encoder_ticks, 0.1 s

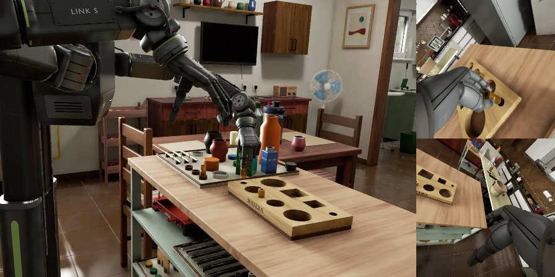R joints 69 113 -52 132 87 -67 37, 361 -422 318, 0 0 -100, 98 -18 0, 81, tips 13 -10 103, 18 89 104, 3 90 105, -11 90 102, -24 88 86. L joints 88 25 -109 78 122 -42 -49, 544 12 102, -1 0 -100, -8 100 0, 12, tips 13 -26 105, 19 -51 106, 4 -49 105, -9 -36 47, -18 -35 43. Torso joints 797. Base. Camera 307 -1086 426, 11 97 -21, 99 -10 4
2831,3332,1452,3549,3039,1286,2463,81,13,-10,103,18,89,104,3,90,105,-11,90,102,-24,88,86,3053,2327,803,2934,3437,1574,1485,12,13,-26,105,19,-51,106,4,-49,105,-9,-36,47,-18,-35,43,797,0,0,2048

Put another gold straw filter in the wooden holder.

2831,3332,1452,3549,3039,1287,2463,81,13,-10,103,18,89,104,3,90,105,-11,90,102,-24,88,86,3043,2320,799,2924,3431,1587,1485,0,13,-40,100,18,-43,103,4,-42,102,-9,-36,46,-18,-35,43,797,0,0,2048
